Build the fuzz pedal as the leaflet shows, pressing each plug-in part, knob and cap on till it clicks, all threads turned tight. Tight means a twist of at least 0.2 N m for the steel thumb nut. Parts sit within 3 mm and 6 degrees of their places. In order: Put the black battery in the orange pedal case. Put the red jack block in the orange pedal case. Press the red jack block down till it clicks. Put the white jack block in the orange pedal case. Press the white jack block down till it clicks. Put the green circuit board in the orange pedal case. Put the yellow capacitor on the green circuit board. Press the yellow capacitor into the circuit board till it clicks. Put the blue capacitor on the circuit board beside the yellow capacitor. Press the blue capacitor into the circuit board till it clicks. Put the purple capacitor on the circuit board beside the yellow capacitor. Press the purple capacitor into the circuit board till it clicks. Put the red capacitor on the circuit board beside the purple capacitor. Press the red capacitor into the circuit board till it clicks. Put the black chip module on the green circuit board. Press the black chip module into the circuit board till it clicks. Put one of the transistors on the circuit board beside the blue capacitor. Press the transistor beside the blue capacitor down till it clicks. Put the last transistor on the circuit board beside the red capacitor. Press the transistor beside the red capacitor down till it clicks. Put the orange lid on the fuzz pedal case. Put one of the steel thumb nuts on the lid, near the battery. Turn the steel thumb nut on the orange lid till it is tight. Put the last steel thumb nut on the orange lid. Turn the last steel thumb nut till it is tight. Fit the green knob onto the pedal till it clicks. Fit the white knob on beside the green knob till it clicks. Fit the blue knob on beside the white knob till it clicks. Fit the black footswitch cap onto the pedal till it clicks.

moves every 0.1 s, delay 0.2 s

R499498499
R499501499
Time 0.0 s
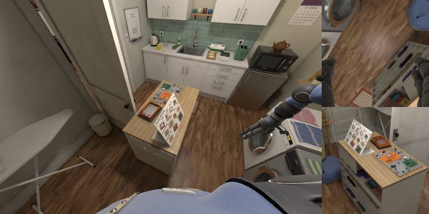C546 R665666346500600500401500487152t500408677i515590678m485590678e691515261

R499508499e501512501
R499516499e501520501
R499523498e501525501
R499522499e501525501
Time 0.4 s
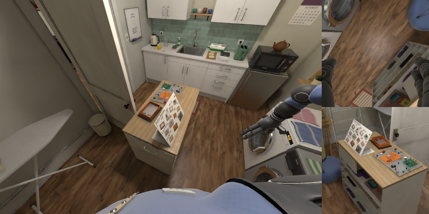C546 R665667346500600500401499487152t500408677i515590678m485590678e691516262

R498520499e501524501
R498517499e500521501
R499516498e500521500
R499514498e500520499
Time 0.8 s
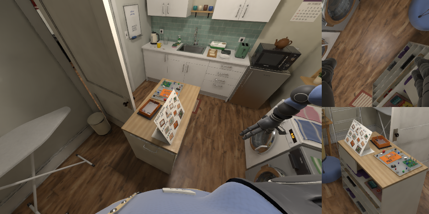C546 R665668346500600500401500487152t500408677i515590678m485590678e691517262

R499506499e500513499
hold
hold
R499499499
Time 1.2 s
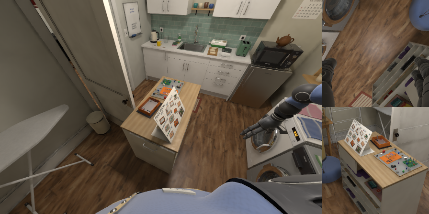C546 R665666346500600500401500487152t500408677i515590678m485590678e691515261

hold
hold
hold
B500498502
B500495503
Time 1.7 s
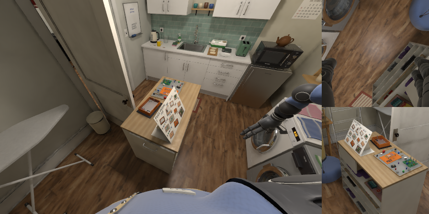C546 R665666346500600500401500487152t500408677i515590678m485590678e691516261

B501493504
B501492506
B501490507
B501488508
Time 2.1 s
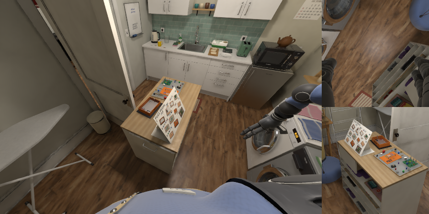C546 R665667346500600500401500487152t500408677i515590678m485590678e691516261

B501486510
B502484511
B502482512
B502481514
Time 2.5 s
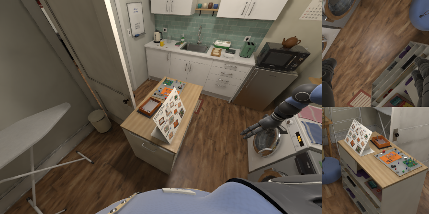C546 R665666346500600500401500487152t500408677i515590678m485590678e691516260

B502479515
B502477515
B503475517
B503474518
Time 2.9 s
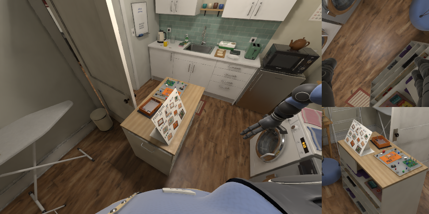C546 R665666346500600500401500487152t500408677i515590678m485590678e691516261

B503473519
B503471520
B503469521
B504468523
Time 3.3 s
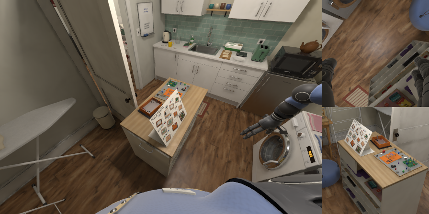C546 R665667346500600500401500487152t500408677i515590678m485590678e690516259

B504467524
B504466523
B504464524
B504463526
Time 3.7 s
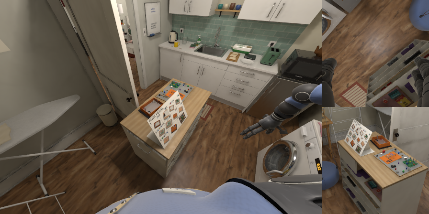C546 R665667346500600499401500487152t500408677i515590678m485590678e691516261

B504462527
B504461527
B505460527
B505459528
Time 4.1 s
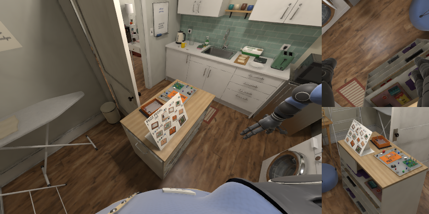C546 R665666346500600500401500487152t500408677i515590678m485590678e691516261

B505459529
B505459529
B505458529
B505457530
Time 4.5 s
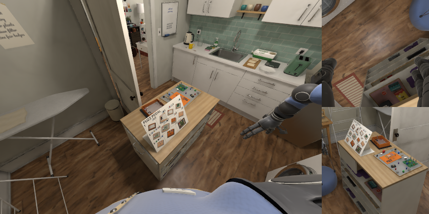C546 R665667346500600499401500487152t500408677i515590678m485590678e691516261

B505456530
B505456530
B505457531
B505457530
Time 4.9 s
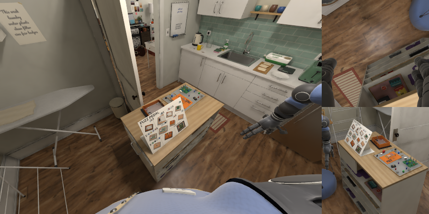C546 R665666346500600499401500487152t500408677i515590678m485590678e689516259

B505456530
B505457530
B505457530
B505457530
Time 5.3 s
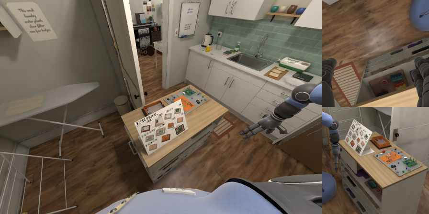C546 R665666346500600500401500487152t500408677i515590678m485590678e689516259

B505457530
B505458529
B505458529
B505459529
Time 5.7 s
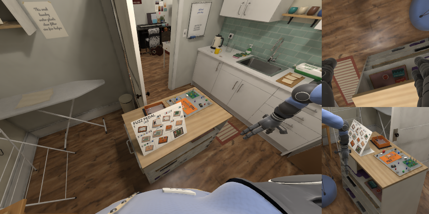C546 R665666346500600499401500487152t500408677i515590678m485590678e689516259

B505460528
B504460527
B504461527
B505462527
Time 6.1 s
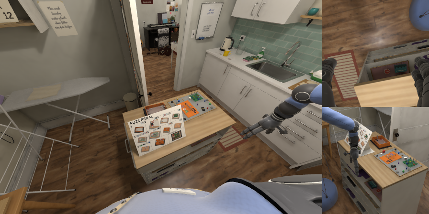C546 R665667346500600499401500487152t500408677i515590678m485590678e691516261

B504463525
B504464524
B504466524
B504467523
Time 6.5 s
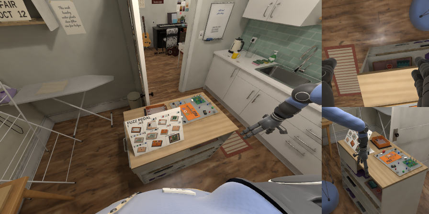C546 R665667346500600499401500487152t500408677i515590678m485590678e691516261

B503468522
B503469522
B503471521
B503473519
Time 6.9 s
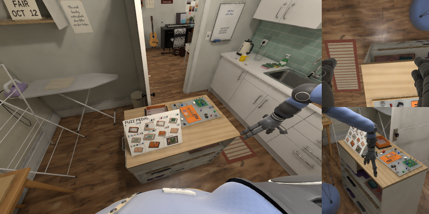C546 R665667346500600499401500487152t500408677i515590678m485590678e691516261

B503474518
B503475517
B503477516
B502479514
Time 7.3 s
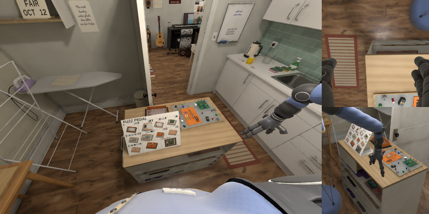C546 R665666346500600499401500487152t500408677i515590678m485590678e690516260

B502481513
B502483512
B501484511
B501486510
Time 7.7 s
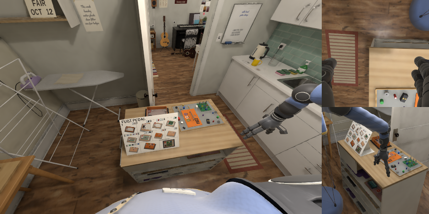C546 R665667346500600499401500487152t500408677i515590678m485590678e691515261

B501488509
B501490507
B501492505
B501494504
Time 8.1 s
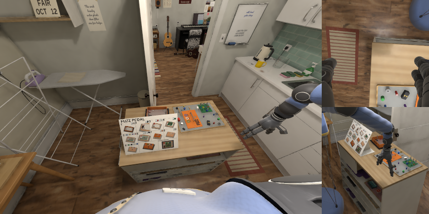C546 R665667346500600499401500487152t500408677i515590678m485590678e691516261

B500496503
hold
hold
hold
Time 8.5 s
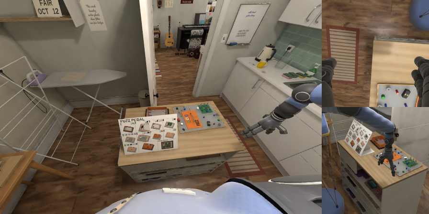C546 R665667345500600499401500487152t500408677i515590678m485590678e691515261

hold
hold
hold
hold
hold
